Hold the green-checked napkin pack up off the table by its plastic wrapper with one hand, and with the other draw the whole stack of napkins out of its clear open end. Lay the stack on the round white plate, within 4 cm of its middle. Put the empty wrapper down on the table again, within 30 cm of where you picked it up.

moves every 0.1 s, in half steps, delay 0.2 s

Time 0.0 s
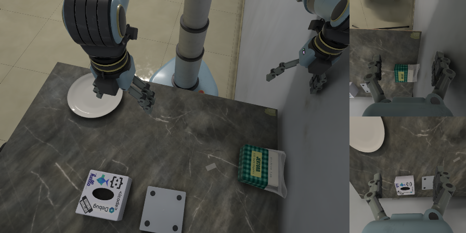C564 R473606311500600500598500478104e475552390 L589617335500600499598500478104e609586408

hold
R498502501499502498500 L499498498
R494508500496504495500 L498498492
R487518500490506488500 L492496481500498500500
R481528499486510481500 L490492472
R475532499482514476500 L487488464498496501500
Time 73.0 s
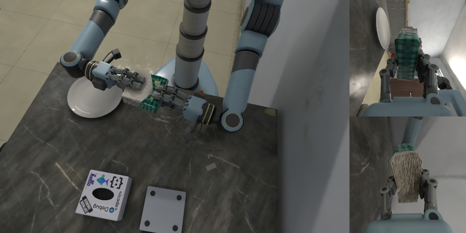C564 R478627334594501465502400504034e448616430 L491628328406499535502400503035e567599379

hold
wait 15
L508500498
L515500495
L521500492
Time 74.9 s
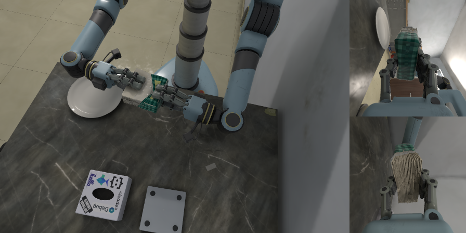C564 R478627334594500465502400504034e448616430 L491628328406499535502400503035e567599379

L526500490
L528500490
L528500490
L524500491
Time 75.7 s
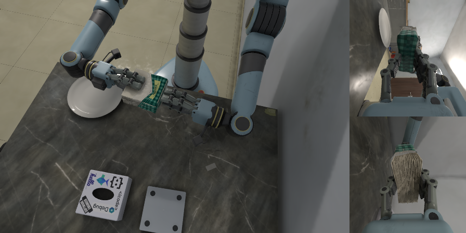C564 R478627334594500465502400504034e448616430 L498628326406499535502400503030e571598377

L501498502500500500491
hold
hold
hold
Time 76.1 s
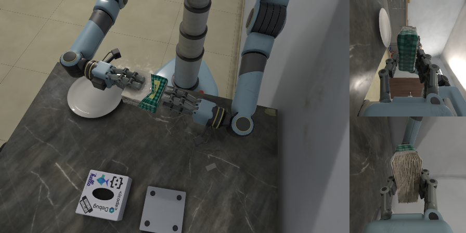C564 R478627334594500465502400504034e448616430 L498628326406499535502400503036e571599377

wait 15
L500498500500500500507
hold
L497498503
L495500504
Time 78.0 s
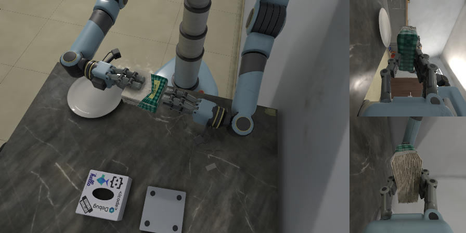C564 R478627334594500465502400504034e448616430 L498628326406499535502400503037e571598377

L493500504
L492498502
L491500505
L491500505
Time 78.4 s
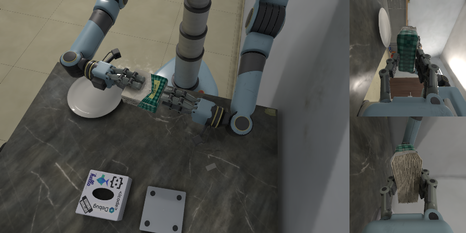C564 R478627334594500465502400504034e448616430 L497628326406499535502400503038e570599378

L491498505
L490498503
L491498505
L493498504
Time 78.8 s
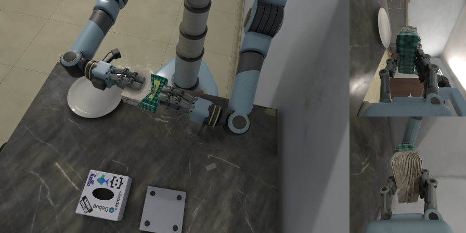C564 R478627334594500465502400504034e448616430 L495628327406499535502400503038e569599378

hold
hold
hold
hold
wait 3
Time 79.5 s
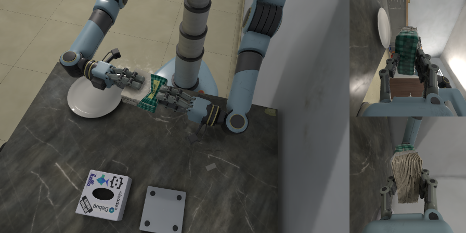C564 R478627334594500465502400504034e448616430 L494628327406499535502400503038e569599379

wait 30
L498498501500500500490
L496498501500500500490
L497498503500500500490
L497498503500500500490
L497498503500500500490
L497500503501500502490
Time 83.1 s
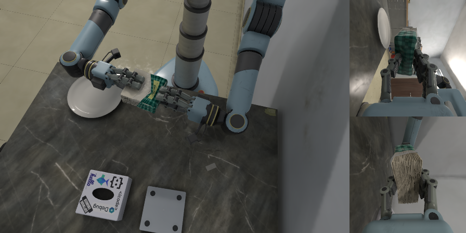C564 R478627335594501465502400504034e448616430 L494628327406500535502400503025e569600379

L497500503501500502490
L497500503500500500491
L497498503498502501493
L497500503500502500494
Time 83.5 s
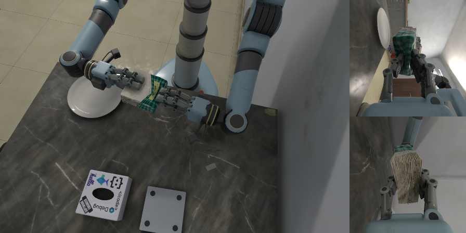C564 R478627335594501465502400504034e447616430 L493628327406499534502400503011e568600379

L496500501500500500495
hold
hold
L495498504
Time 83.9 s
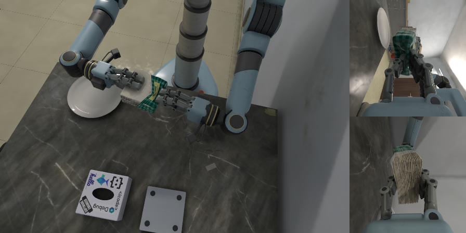C564 R478627335593501465503400504034e447616430 L493628327406499535502400503004e568599378

hold
L497500503500500500490
hold
hold
hold
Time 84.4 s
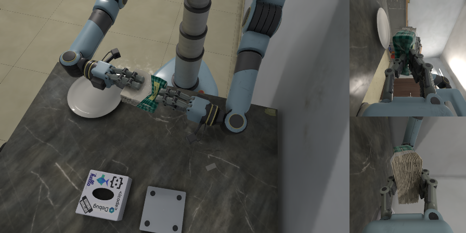C564 R478627335593501465503400504034e447616430 L493628328406499535502400503002e568599379

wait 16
R501498502
R497496503
R493496504
R493496504
R491498505
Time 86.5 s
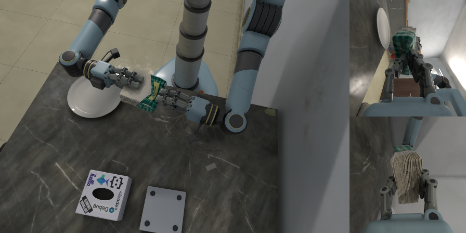C564 R477627335594501465502400504034e447616431 L493628328406499535502400503002e568599379

R489498505
R489498505
R489498505
R487498506
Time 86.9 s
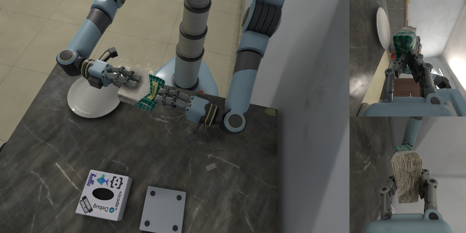C564 R475627336594501465502400504034e445615431 L492628328406499535502400503002e568599379

R485500506
R485500506
R485500506
R485500506
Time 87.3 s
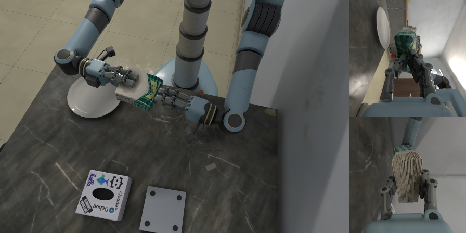C564 R473627336594500465502400504034e444615432 L492628328406499535502400503002e568599379

R483500507
R483500507
R483500507
R481500508
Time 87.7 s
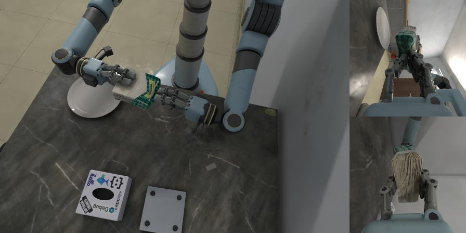C564 R471627337594500465502400504034e443615432 L492628328406499535502400503002e567599379

R481500508
R483500507
hold
hold
